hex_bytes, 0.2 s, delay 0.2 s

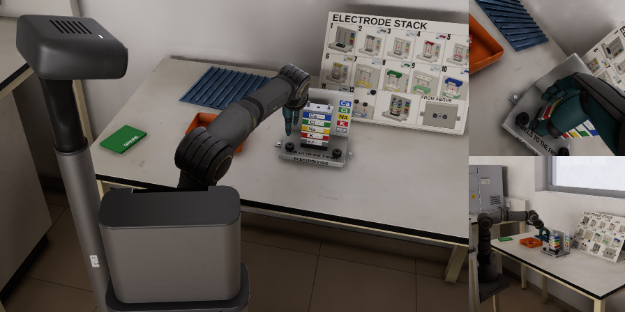R 140 750 1111, 0 100 0, 26 0 97, 38, tips 13 14 104, 18 65 105, 4 65 105. Base. Camera 843, 0 61 80, 100 1 0

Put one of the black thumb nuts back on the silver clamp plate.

800800800800800800884800800800800800800800800800800800800
